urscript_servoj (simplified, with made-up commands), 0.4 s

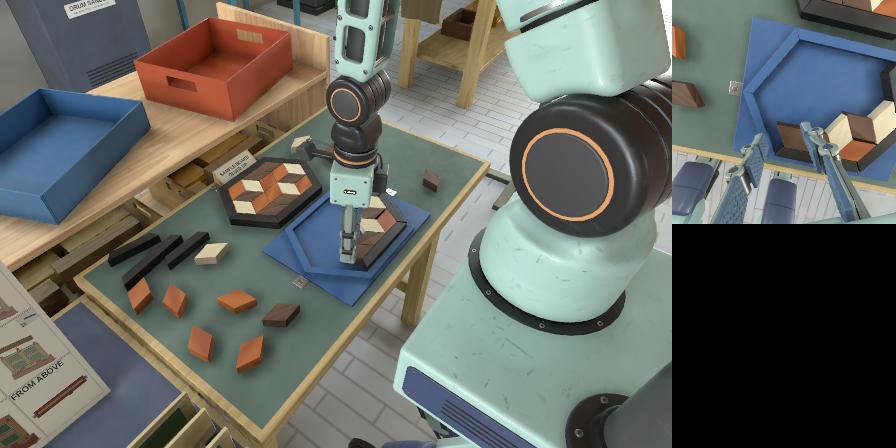R joints 19 38 3 138 -22 3 -23, 324 -82 775, 1 1 -100, 47 -88 -1, 49. Torso joints 365. Base. Camera 28 350 1343, 43 -56 -71, -79 -61 0
servoj([0.3365, 0.6655, 0.0575, 2.4165, -0.3820, 0.0605, -0.4003])
rq_move(164)
set_torso([0.365])
set_base([0.000, 0.000, 0.0000])

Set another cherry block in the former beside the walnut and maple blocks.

servoj([0.0414, 0.6766, 0.0549, 2.3117, -0.1744, 0.1565, -0.1405])
rq_move(163)
